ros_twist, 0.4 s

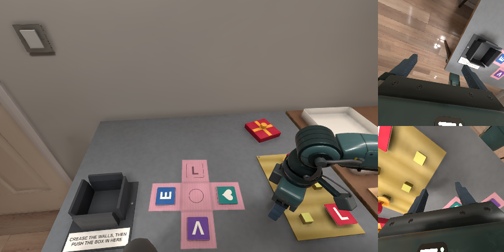R 273 -297 858, -1 0 -100, -62 79 1, 68. L 400 371 1034, -1 0 -100, 0 -100 0, 110. Base. Camera 112 -20 1304, 74 -18 -65, -24 -97 0

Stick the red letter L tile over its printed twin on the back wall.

right_twist: {linear: {x: -0.070, y: -0.234, z: 0.014}, angular: {x: 0.02, y: 0.00, z: 1.18}}
right_gripper: {position: 0.068}
left_twist: {linear: {x: 0.000, y: 0.000, z: 0.000}, angular: {x: 0.00, y: 0.00, z: 0.00}}
left_gripper: {position: 0.110}
cmd_vel: {linear: {x: 0.000, y: 0.000}, angular: {z: 0.000}}
